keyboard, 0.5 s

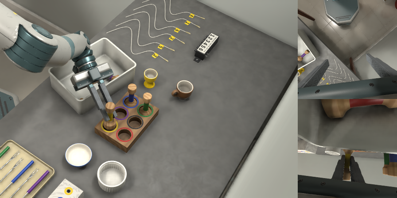R -27 1089 747, 47 49 -73, 84 1 54, 17. L -204 861 1310, 0 100 0, -38 0 92, 128. Camera 1182, 7 80 60, 100 -9 0

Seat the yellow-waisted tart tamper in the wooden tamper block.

R> a1 f24 x17
